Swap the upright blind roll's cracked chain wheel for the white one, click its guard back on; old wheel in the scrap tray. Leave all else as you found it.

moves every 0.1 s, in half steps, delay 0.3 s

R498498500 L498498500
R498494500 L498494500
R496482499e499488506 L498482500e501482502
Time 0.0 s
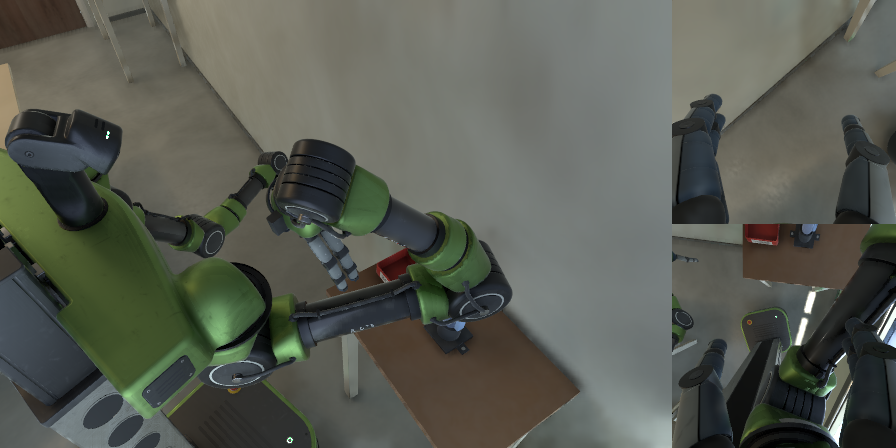C548 R485641361513599512568500426126t500425646i512574647m488574647e545650351 L461793522543588519481529406126t500575645i512426647m488426647e396739453

R497466497e499470506 L498464500e501464502
R497446497e499450504 L498446500e501448502
R497432497e499438506 L499432498e501442502
R497432497e499438506 L499432498e501440502
R498434500e498440508 L499434498e501440502
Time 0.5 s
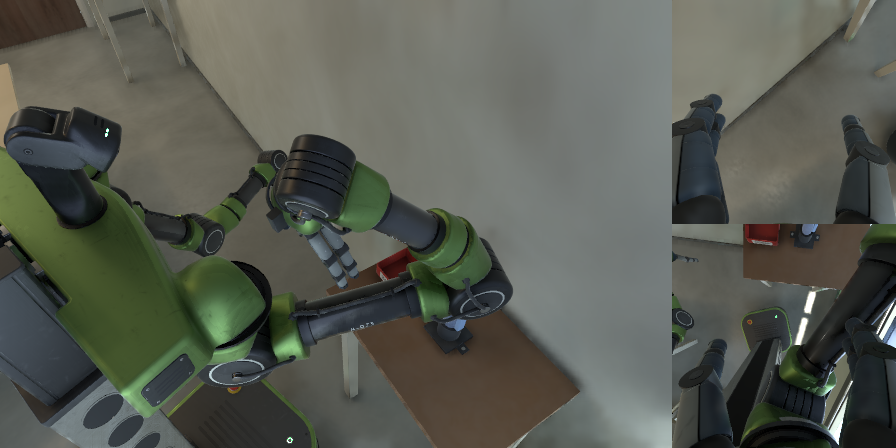C548 R485637361512599512568500426126t500425646i512574647m488574647e545646351 L461790522543588519481529406126t500575645i512426647m488426647e396735453

R498440500e498444508 L500438500e501440502
R498442500e498446508 L500440500e501440502
R499444498e500448506 L498442500e501440502
R497446497e500450506 L498446500e501440502
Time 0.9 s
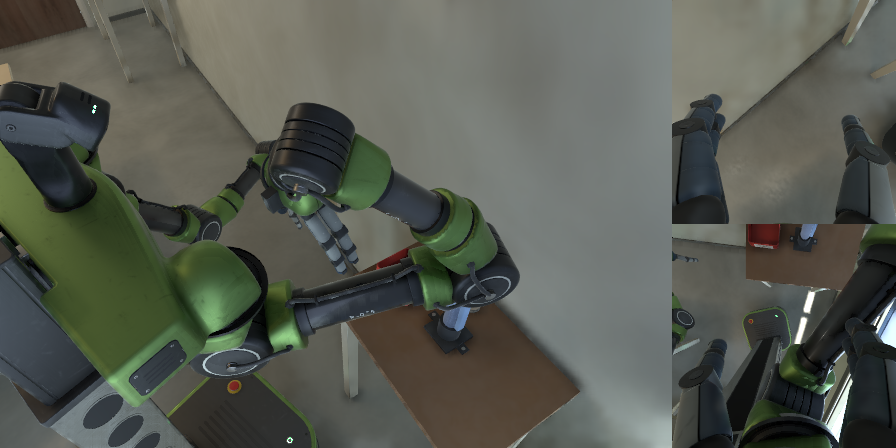C548 R485628361512599512568500426126t500425646i512574647m488574647e544638351 L461781522543588519481529406126t500575645i512426647m488426647e396728453

R497454497e500458506 L498454500e501440502
R496470499 L498470500e501456502
R498484500
hold
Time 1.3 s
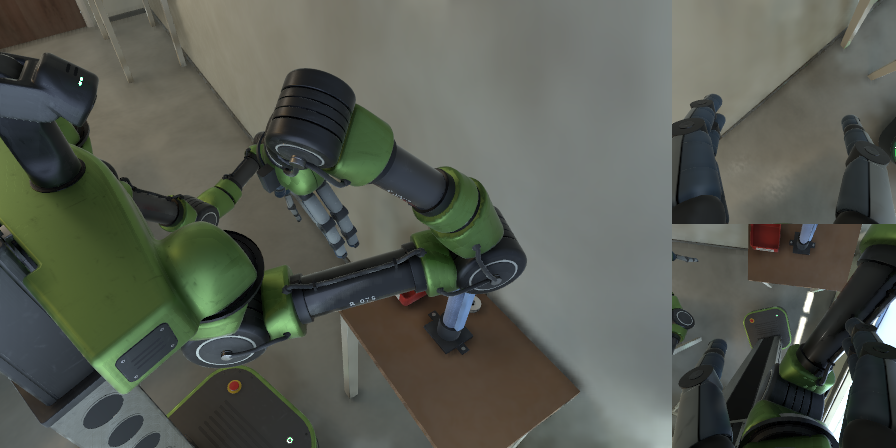C548 R485619361513599512568500426126t500425646i512574647m488574647e544629351 L461772522543588519481529406126t500575645i512426647m488426647e396719453

hold
hold
hold
R500496475489492512500 L518490480501498494500t500497500i500503500m500503500
